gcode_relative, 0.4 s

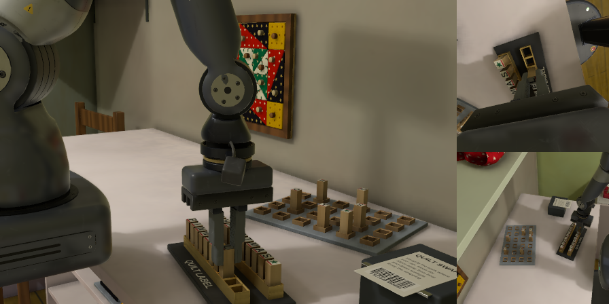R 295 -151 61, 0 0 -100, -98 19 0, 15. Base. Camera -77 -730 351, 53 82 -21, 84 -54 1

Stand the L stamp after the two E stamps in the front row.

G91 G1 X-0.3 Y-0.1 Z-11.2 A0.0 B0.0 C0.0 S0.0
